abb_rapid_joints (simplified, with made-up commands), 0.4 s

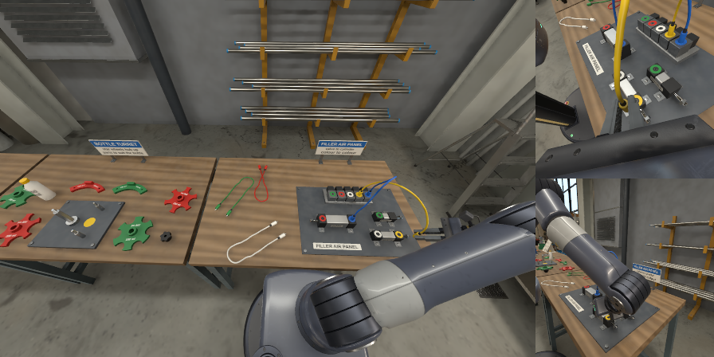R joints 69 69 53 29 99 29, 329 -397 108, 23 72 -65, 96 -26 5, 13. Torso joints 546. Base. Head 4 50. Camera 17 157 767, 64 4 -76, 7 -100 0
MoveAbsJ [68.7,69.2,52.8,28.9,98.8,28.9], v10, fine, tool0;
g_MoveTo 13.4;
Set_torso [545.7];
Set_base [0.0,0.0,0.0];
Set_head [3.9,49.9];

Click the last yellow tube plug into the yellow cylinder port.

MoveAbsJ [69.9,70.9,53.8,29.1,97.5,30.1], v60, fine, tool0;
g_MoveTo 0.5;
Set_base [0.0,-0.1,0.0];
